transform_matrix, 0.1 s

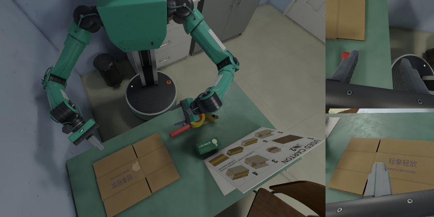R 715 -205 1009, 65 55 -53, 64 -77 -2, 0. L 592 143 953, -4 -70 -71, -96 -17 23, 70. Base. Camera 860 71 1658, -41 2 -91, 11 99 -3
right matrix: 0.417 0.637 0.649 0.715 0.328 -0.771 0.546 -0.205 0.848 -0.015 -0.530 1.009; gripper: 0.000
left matrix: 0.282 -0.959 -0.042 0.592 -0.690 -0.172 -0.703 0.143 0.667 0.227 -0.710 0.953; gripper: 0.070
base: 0.000 0.000 0.000

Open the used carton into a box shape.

right matrix: 0.453 0.581 0.676 0.752 0.306 -0.814 0.494 -0.226 0.837 -0.017 -0.547 0.978
left matrix: 0.288 -0.957 -0.017 0.627 -0.780 -0.224 -0.584 0.136 0.555 0.182 -0.811 0.926
